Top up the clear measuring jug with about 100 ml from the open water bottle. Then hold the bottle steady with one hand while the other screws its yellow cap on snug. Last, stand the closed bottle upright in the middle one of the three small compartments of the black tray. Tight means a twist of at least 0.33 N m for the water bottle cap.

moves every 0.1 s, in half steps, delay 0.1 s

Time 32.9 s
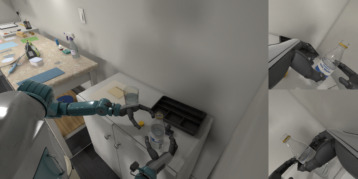C536 R522635350497500600600500503086t515496624i521597626m504598625e455643245 L510636371564532430425508435080t515501624i521406625m504406625e389635397

R499500567 L499508516533508522500
R498500553 L499508516533508522500
R497500539 L499508516532506520500
R499500529 L499508515530506521500
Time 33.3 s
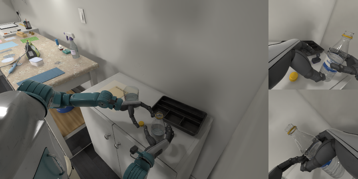C536 R522635362497500600600500503086t515496624i521597626m504598625e455639256 L509639375554557438420511441080t515501624i521406625m504406625e393627406

R499500516 L499508515531506523500
L499508515533504522500
L499510515533504522500
L501510514531502523500e542456537
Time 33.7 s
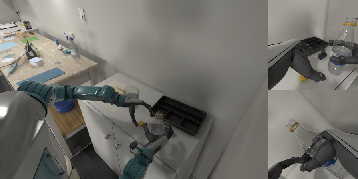C536 R522635364497500600600500503086t515496624i521597626m504598625e455638259 L508641379541577451416511446080t515501624i521406625m504406625e400620414

L501510514531502524500e546454536
L501510514531502524500e548458529
L499512515531502524500e551462523
L499512515529500525500
